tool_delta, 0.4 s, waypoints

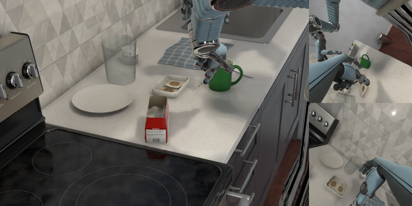R 147 514 1541, 0 100 0, -91 0 42, 108, tips 16 23 126, 25 155 127, 7 155 127, -11 156 122, -28 156 103. L 127 604 1311, -37 91 19, -48 -2 -87, 21, tips 30 -76 127, 26 -157 128, 7 -69 82, -9 -63 72, -21 -60 63. Camera 1684, -1 47 88, 100 3 0

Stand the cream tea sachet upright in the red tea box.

R500500500 L437569535495548471498t499500500i500502500m500500499r500500500l501500499
